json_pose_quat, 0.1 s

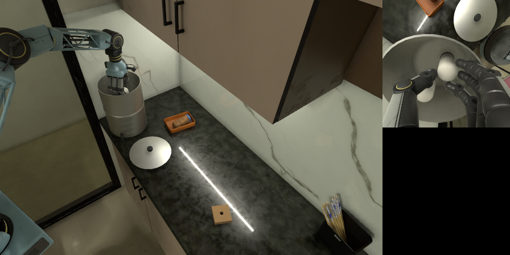R 869 296 303, 0 0 -100, -95 -33 0, 45, tips 0 -31 176, 30 29 179, 0 37 178, -30 8 173. Camera 161 -621 1141, 58 39 -72, 56 -83 1
{"arm": {"position": [0.869, 0.296, 0.303], "rotation": [0.000, 0.814, -0.581, -0.001], "gripper": 0.045, "thumb": [0.000, -0.031, 0.176], "index": [0.030, 0.029, 0.179], "middle": [0.000, 0.037, 0.178], "ring": [-0.030, 0.008, 0.173]}}

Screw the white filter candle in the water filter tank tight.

{"arm": {"position": [0.868, 0.297, 0.320], "rotation": [0.001, 0.831, -0.556, -0.001], "gripper": 0.046, "thumb": [0.000, -0.031, 0.175], "index": [0.030, 0.031, 0.179], "middle": [0.000, 0.039, 0.178], "ring": [-0.030, 0.011, 0.173]}}
